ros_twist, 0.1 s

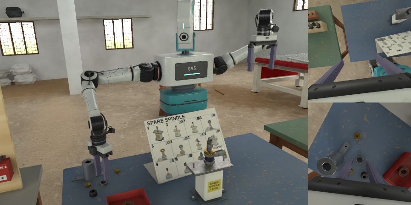R 333 -561 50, 0 0 -100, 89 45 0, 52. L 341 300 478, 0 0 -100, 0 -100 0, 128. Base. Camera 1348 -641 689, -91 31 -29, 33 94 -4

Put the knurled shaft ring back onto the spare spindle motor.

right_twist: {linear: {x: -0.001, y: -0.003, z: -0.077}, angular: {x: 0.00, y: 0.00, z: 0.00}}
right_gripper: {position: 0.052}
left_twist: {linear: {x: 0.000, y: 0.000, z: 0.000}, angular: {x: 0.00, y: 0.00, z: 0.00}}
left_gripper: {position: 0.128}
cmd_vel: {linear: {x: 0.000, y: 0.000}, angular: {z: 0.00}}
